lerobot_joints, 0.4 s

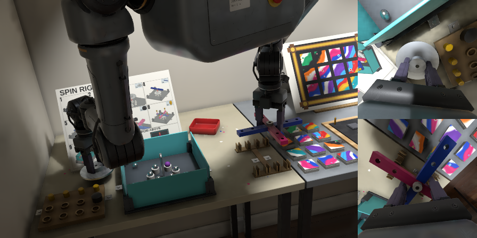R joints 56 76 -123 137 -37 -49 19, 127 -301 115, 0 0 -100, -94 -33 0, 58. L joints 5 -1 -12 84 18 -90 18, 453 182 44, -1 0 -100, -41 91 0, 41. Torso joints 587. Base. Camera -539 500 645, 75 -51 -42, -60 -79 -11
{"right_j1.pos": 56.3, "right_j2.pos": 76.2, "right_j3.pos": -123.3, "right_j4.pos": 136.7, "right_j5.pos": -37.4, "right_j6.pos": -48.7, "right_j7.pos": 18.8, "right_grip.pos": 61, "left_j1.pos": 5.0, "left_j2.pos": -1.3, "left_j3.pos": -11.8, "left_j4.pos": 84.4, "left_j5.pos": 18.1, "left_j6.pos": -89.9, "left_j7.pos": 18.2, "left_grip.pos": 44, "t1.pos": 586.6, "forward.pos": 0.0, "left.pos": 0.0, "turn_left.pos": 0.0}

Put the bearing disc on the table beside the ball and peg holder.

{"right_j1.pos": 56.4, "right_j2.pos": 76.2, "right_j3.pos": -123.3, "right_j4.pos": 136.7, "right_j5.pos": -37.4, "right_j6.pos": -48.7, "right_j7.pos": 18.8, "right_grip.pos": 51, "left_j1.pos": 5.4, "left_j2.pos": -2.7, "left_j3.pos": -10.2, "left_j4.pos": 78.9, "left_j5.pos": 17.2, "left_j6.pos": -84.6, "left_j7.pos": 17.7, "left_grip.pos": 33, "t1.pos": 586.8, "forward.pos": 0.0, "left.pos": 0.0, "turn_left.pos": 0.0}
